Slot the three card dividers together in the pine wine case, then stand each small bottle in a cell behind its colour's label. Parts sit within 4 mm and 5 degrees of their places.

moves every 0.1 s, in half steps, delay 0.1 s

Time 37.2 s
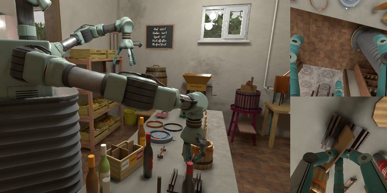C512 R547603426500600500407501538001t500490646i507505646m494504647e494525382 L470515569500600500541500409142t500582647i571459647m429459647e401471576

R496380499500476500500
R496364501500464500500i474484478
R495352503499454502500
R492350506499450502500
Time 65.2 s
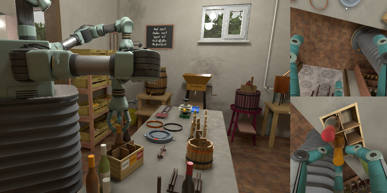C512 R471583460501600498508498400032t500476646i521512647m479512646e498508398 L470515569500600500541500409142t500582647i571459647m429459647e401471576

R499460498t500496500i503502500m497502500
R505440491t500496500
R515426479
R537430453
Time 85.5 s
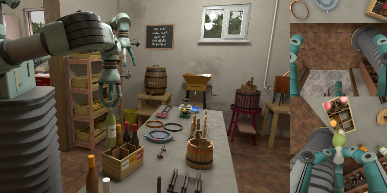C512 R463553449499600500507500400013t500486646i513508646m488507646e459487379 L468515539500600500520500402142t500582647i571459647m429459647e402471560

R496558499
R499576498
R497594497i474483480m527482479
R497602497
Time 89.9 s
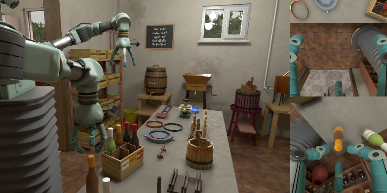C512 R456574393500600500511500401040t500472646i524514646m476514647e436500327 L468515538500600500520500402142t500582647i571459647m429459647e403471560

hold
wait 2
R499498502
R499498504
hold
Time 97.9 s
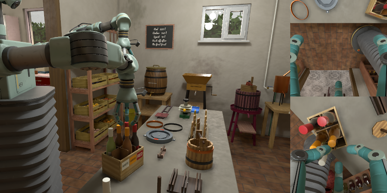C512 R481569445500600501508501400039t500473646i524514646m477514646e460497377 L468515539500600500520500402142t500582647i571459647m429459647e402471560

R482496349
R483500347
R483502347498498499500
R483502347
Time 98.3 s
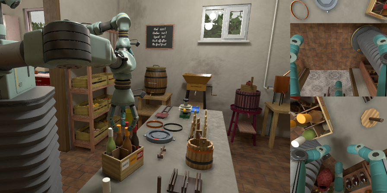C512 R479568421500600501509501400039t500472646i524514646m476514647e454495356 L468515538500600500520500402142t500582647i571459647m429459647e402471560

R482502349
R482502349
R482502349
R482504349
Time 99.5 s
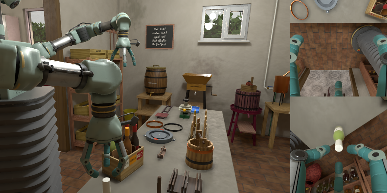C512 R474574363500600500511500401039t500472646i524514646m476514647e423501316 L468515538500600500520500402142t500582647i571459647m429459647e403471560

hold
hold
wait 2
R499496504
R498496506
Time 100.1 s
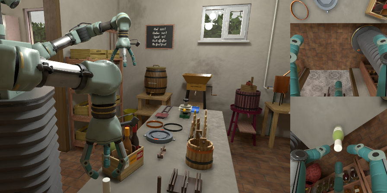C512 R474574363500600500511500401039t500472646i524514646m476514647e423501316 L468515538500600500520500402142t500582647i571459647m429459647e403471560

hold
R497496503
hold
hold
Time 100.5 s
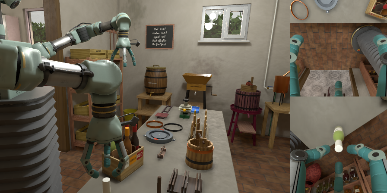C512 R474574364500600500511500401039t500472646i524514646m476514647e423501316 L468515538500600500520500402142t500582647i571459647m429459647e403471560

R498508501t500501500i500499500m501499500
R498522501t500506498i493495497m508495497
R498538499t500503500i498499500m503498500
R496548499t500504499i496498499m505497498
R498546499t500510496i488494495m512493494
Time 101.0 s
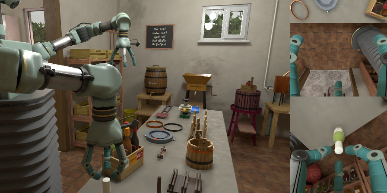C512 R474577364500600500511500401030t500476646i520511645m481511645e424502316 L468515538500600500520500402142t500582647i571459647m429459647e402471560

R496540501t500503501i498499501m502498501
R498526501i500500503m499500503
Rt500498501i500500501m499501501
Rt500512495i484491492m515491492
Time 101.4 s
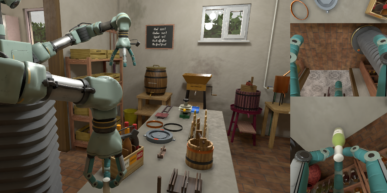C512 R474584364500600500511500401022t500480646i517510646m484509646e425505317 L468515538500600500520500402142t500582647i571459647m429459647e403471560

Rt500522489i474485483m526485483
Rt500521489i475486482m526486482
Rt500514493i482490488m519490488
Rt500512494i483491490m517491490
hold
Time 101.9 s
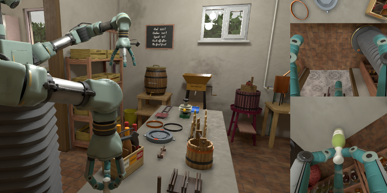C512 R474585364500600500511500401014t500485644i513507644m487507644e425505317 L468515538500600500520500402142t500582647i571459647m429459647e402471560

hold
R498480501
R497464503
R498444520500498500500t500513493i482490488m519490488
R498432543500496500500t500515492i479488486m522489486
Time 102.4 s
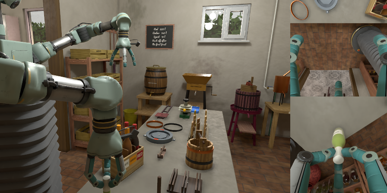C512 R474582364500600500511500401014t500485645i513507644m487507644e425505317 L468515538500600500520500402142t500582647i571459647m429459647e402471560

R498428577500494500500t500518490i476487483m524487483e543460538
R497428601500494500500t500519489i475487482m525487482
R498432618500494500500
R498438627500494500500
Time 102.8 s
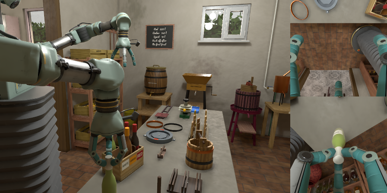C512 R474572375500600500514500401014t500485644i513507644m487507644e429500321 L468515538500600500520500402142t500582647i571459647m429459647e402471560

R497442629500494500500
R497444629500494500500
R497444629500494500500
R497444629500492500500
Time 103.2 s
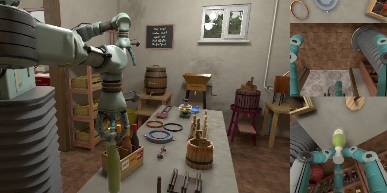C512 R474563396500600500517500401014t500485644i513507644m487507644e440494332 L468515538500600500520500402142t500582647i571459647m429459647e402471560

R497444630
R497444630500494500500
R497444630500494500500
R498444627500492500500
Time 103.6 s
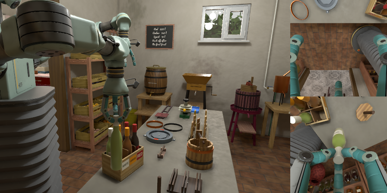C512 R474555416500600500520500402014t500485644i513507644m487507644e449488348 L468515538500600500520500402142t500582647i571459647m429459647e402471560

R497452622
R496462611502494499500
R495482586
R497498560502496499500
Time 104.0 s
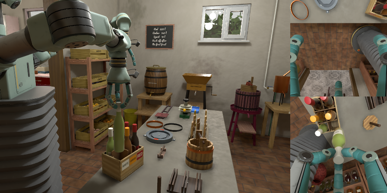C512 R474549436500600500524500403014t500485644i513507644m487507644e455483366 L468515539500600500520500402142t500582647i571459647m429459647e402471560

R497506530
R498504512500498500500
hold
hold
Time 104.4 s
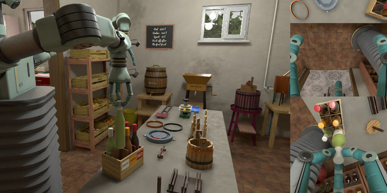C512 R474550442500600500525500403013t500485644i513507644m487507644e457484373 L468515539500600500520500402142t500582647i571459647m429459647e402471560

hold
hold
hold
hold
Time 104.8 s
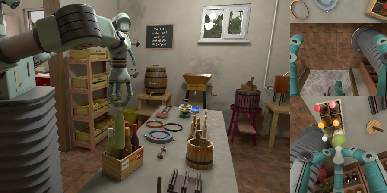C512 R474550442500600500525500403013t500485644i513507644m487507644e457484373 L468515539500600500520500402142t500582647i571459647m429459647e402471560

R497496497
hold
hold
R497508497
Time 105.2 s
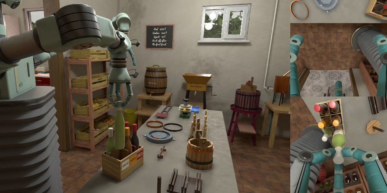C512 R474550441500600500525500403013t500485644i513507644m487507644e457484373 L468515539500600500520500402142t500582647i571459647m429459647e402471560

R497520497
R497532497
R497540497
R497554497502500501500t500518490i475487482m526488482
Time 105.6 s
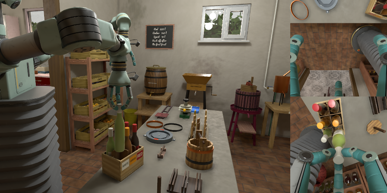C512 R474554441500600500525500403013t500485644i513507644m487507644e457486373 L468515539500600500520500402142t500582647i571459647m429459647e402471560

R497572497
R499594498
R497606497
R496600499
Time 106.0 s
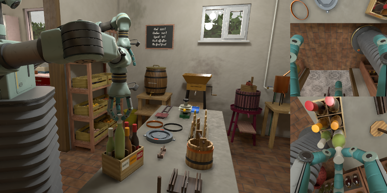C512 R474566441499600500525501403013t500485644i513507644m488507644e459493373 L468515539500600500520500402142t500582647i571459647m429459647e402471560

R496586499
R496562499
R496544499t500514493i480490488m520490488
R499524498t500505498i493496497m507496497
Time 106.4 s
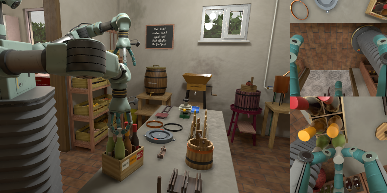C512 R474580441499600501525501403014t500485644i513507644m488507644e460503374 L468515539500600500520500402142t500582647i571459647m429459647e402471560

R499512498t500499500i501500500m499500500
Rt500498500i502501500m499501500
Rt500497499i502502499m498502499
Rt500497500i502502500m498502500
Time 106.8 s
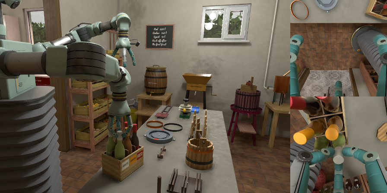C512 R474583441500600501525501403018t500483645i515508645m485508645e460505374 L468515539500600500520500402142t500582647i571459647m429459647e402471560

Rt500498500i502501500
Rm499501500
hold
R496496499t500498501i502501501m498501501
R496482499t500497501i503502501m497502501
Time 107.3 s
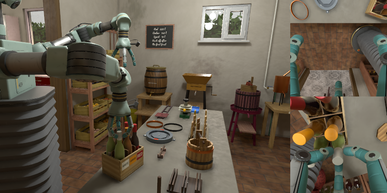C512 R474583441500600501525501403023t500480645i517510645m483510645e460505374 L468515539500600500520500402142t500582647i571459647m429459647e402471560

R496464499t500493501i506504501m493503501
R496436499t500485501i513508501m487507501
R494416498t500479501i519511501m481511501
R479400500t500475501i523513501m477513501
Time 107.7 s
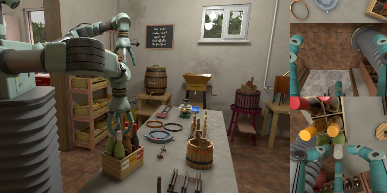C512 R474577441500600501525501403045t500469646i526515646m474515646e460502373 L468515539500600500520500402142t500582647i571459647m429459647e402471560

R458396502t500474500i524514500m476514500
R432414505t500476500i524514500m476514500
R415438504t500474499i524514499m476514499
R417464505t500481500i520511499m480511499
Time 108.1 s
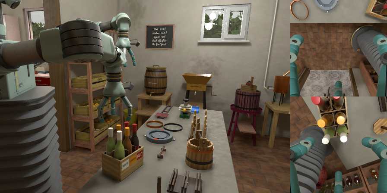C512 R467562442500600501525501403111t500436647i555532647m445532647e459493372 L468515539500600500520500402142t500582647i571459647m429459647e402471560

R430482502m488507499
R456492501t500495500
R475496499t500495499
Rt500497499
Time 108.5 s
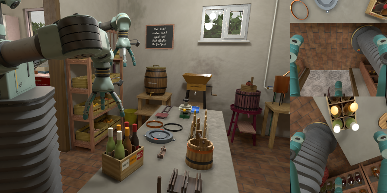C512 R457559442500600501525501403142t500420647i571541646m429541646e458490372 L468515539500600500520500402142t500582647i571459647m429459647e402471560

Rt500499500
hold
hold
hold
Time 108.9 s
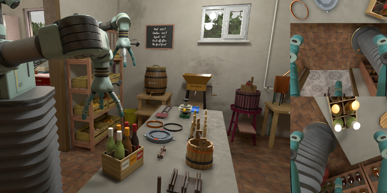C512 R456559442500600501525501403142t500418647i571541646m429541646e458490372 L468515539500600500520500402142t500582647i571459647m429459647e402471560

hold
hold
hold
hold
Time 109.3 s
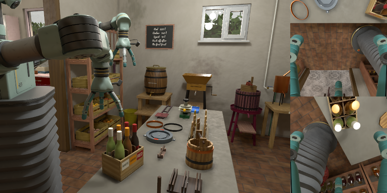C512 R456559442500600501525501403142t500418647i571541646m429541646e458490372 L468515539500600500520500402142t500582647i571459647m429459647e402471560

hold
hold
hold
hold
R498498499
done
